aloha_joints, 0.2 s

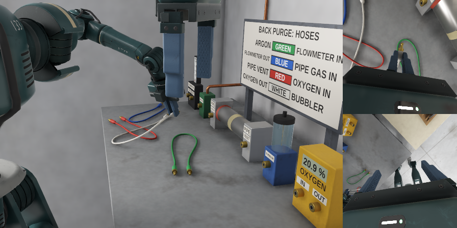R joints 118 8 -96 68 -63 98 -119, 483 -2 1201, 0 0 -100, 0 -100 0, 110. L joints 77 119 -97 126 -123 70 92, 227 578 953, 11 41 -90, 97 -25 0, 12. Torso joints 436. Base. Camera 618 -410 1288, -36 88 -31, 93 37 0
[1.346, 2.072, -1.695, 2.195, -2.138, 1.228, 1.608, 0.11, 2.065, 0.138, -1.678, 1.193, -1.102, 1.717, -2.077, 1.00, 0.436, 0.000, 0.000, 0.000]

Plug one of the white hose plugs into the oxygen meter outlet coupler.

[1.340, 1.944, -1.668, 2.254, -2.155, 1.310, 1.710, 0.00, 2.066, 0.138, -1.677, 1.193, -1.101, 1.718, -2.078, 1.00, 0.436, 0.000, 0.000, 0.000]
